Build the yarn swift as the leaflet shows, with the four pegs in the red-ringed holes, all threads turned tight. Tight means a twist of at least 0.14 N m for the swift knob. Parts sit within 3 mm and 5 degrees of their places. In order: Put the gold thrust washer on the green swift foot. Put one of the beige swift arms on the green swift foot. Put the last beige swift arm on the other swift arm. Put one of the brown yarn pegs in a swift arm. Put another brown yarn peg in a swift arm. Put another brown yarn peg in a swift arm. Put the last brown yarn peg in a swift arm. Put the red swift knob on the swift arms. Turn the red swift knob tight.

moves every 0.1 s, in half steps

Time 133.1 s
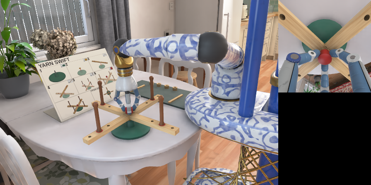C522 R481599458501600500592499460026t500479646i518511646m482511646e549532414

hold
hold
R499498502500496500500t500505498i492495497m507495497
R499498502500494500500t500501500i499500500m501500500
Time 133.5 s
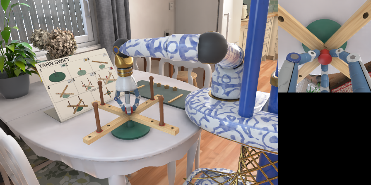C522 R481599458501600500590499456026t500479646i518511647m482511646e549532414

R499498502500492500500t500499500i501500500m499500500
R499498502500486500500t500498500i501500500m499501500
R500500500500472500500t500498499i502500499m498501499
R500500500500454500500t500497499i502500499
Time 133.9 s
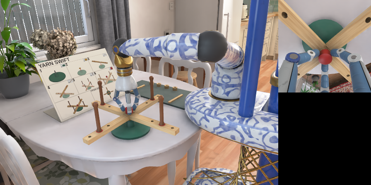C522 R481599458501600500595499468031t500477646i520513647m480512646e549531414

R500500500500428500500t500498500i503501499m498501499e505464512
R500500500499406502500m498501500
R502498501499398502500t500499501
R502498501499396502500t500498501
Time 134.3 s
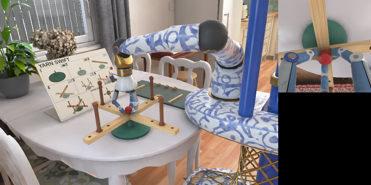C522 R481599458501600500595499532036t500475646i523514646m478513646e550524417

R500500500499394502500i501500501m499500501
R500500500499396502500m499500501
R500498500500396500500t500499500i501500500
R500498500500394500500
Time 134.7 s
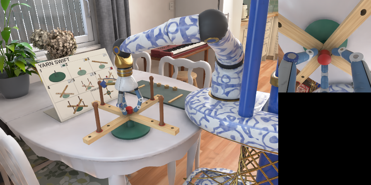C522 R481599458501600500543500590038t500473646i524514647m477514647e551517421

R500498500499396502500
R502498501499396502500
R500500500500396500500
R500500500500396500500e500480518
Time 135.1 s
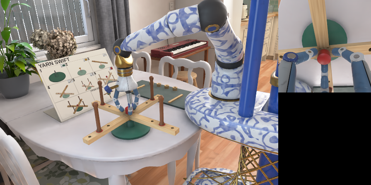C522 R481599458500600500475500597039t500473646i524514646m476514647e551510426

R500498500497396500500
R500498500497396500500
R500498500500396500500
R501500498500396500500
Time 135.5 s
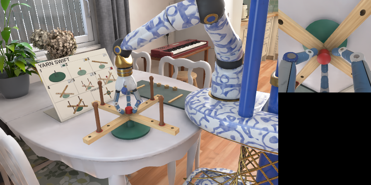C522 R481599458501600500413501550039t500473646i524514646m476514647e551504431

R500500500497396500500
R499498502497394500500
R500498500500396500500
R501498498500398500500
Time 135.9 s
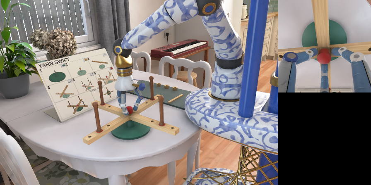C522 R481599458501600500407501464039t500473646i524514646m476514647e550499438

R500498500499394502500
R500500503499396502500e498492511
R502500501500396500500e499498502
R501500498500396500500e500498503
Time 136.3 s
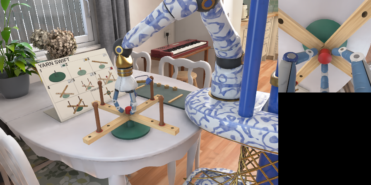C522 R481599458500600500452500412039t500473646i524514646m476514647e550496442

R500500500498396499500e500502500
R500500500498394499500e500502497
R500498500499396502500e499496504
R500498500499404502500
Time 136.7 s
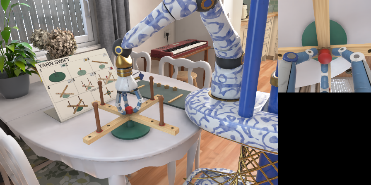C522 R481599458501600500539500408039t500473646i524514646m476514647e550496442

R500500500500440500500
R500500500500480500500
hold
hold
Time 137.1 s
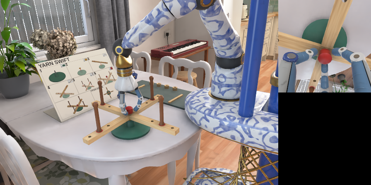C522 R481599458501600500562500422039t500473646i524514646m476514647e550495444

R499500502500502500500t500502500i498499500m503498500
R499500502500504500500t500504500i496498500m505497500
R502498501500506500500t500504500
R503498500500506500500t500504500i496498500m505497500
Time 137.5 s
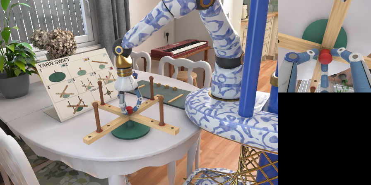C522 R481599458501600500560500420032t500476646i521513646m480511647e550495444

R500500500500508500500t500504500i496498500m505497500
R500500500500514500500t500504500i496497500m501500499
R500500500500530500500t500503499i495497498m506496497
R500502500500548500500t500507497i489494495m511493494
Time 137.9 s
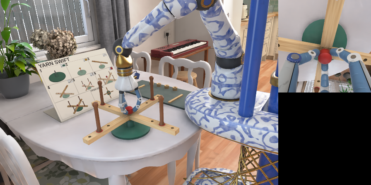C522 R481599458501600500553500415029t500478647i520511647m481511647e550495443

R500500500500572500500t500507496i489495494m512492494
R500500500501592498500t500508496i488495494
R500500500501602498500t500509496i487495494m512492494
R500500500503604500500t500510496i486494493m514492493
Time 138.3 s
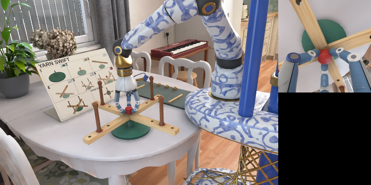C522 R481599458501600500497500400027t500479646i520510646m482510646e550499437

R500500500502604501500i485494493m514491493
R500498500500604500500
R500498500500604500500t500511495
R500500500501604498500
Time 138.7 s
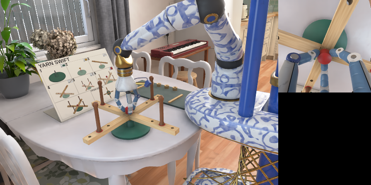C522 R481599458501600500426500432026t500479646i519510646m482509646e551505430

R500500500501604498500
R500498500500604500500
R500498500500604500500
R498500499501604498500
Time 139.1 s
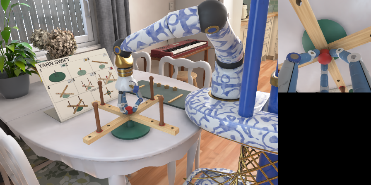C522 R481599458501600500401501515026t500479646i519510646m482509646e551512424

R497498500501604498500
R499498502502604501500
R499500502502604501500
R498500499501604498500m516493492e497534482
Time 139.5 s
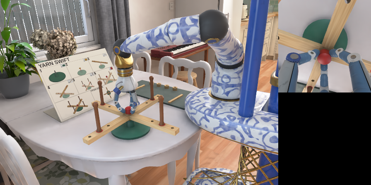C522 R481599458501600500442500581026t500479646i518510646m482509647e551518420

R497498500501604498500
R497498500502604501500
R499498502502604501500
R499498502500604500500e495530488
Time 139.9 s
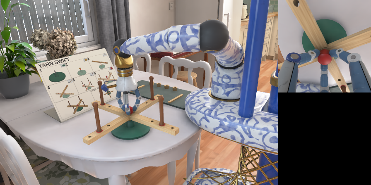C522 R482599458501600500516500599026t500479646i518511646m481510647e550525416

R499498502501606498500e497510497
R499498502503604500500
R499498502502604501500e498506499
R499498502500604500500e497496503
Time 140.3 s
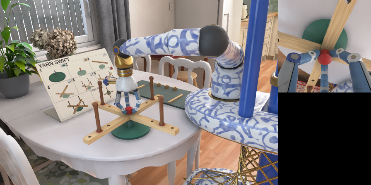C522 R481599457501600500582499557026t500480645i518511646m482510647e550528415

R497498503501604498500
R499498502503604500500
R499498502503604500500
R500498503500598500500
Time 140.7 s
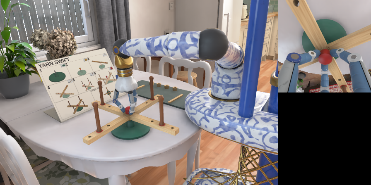C522 R481599457500600500600500491026t500480645i519512646m482511647e549531414

R500498503500560500500
hold
hold
R499498502500500500500
hold
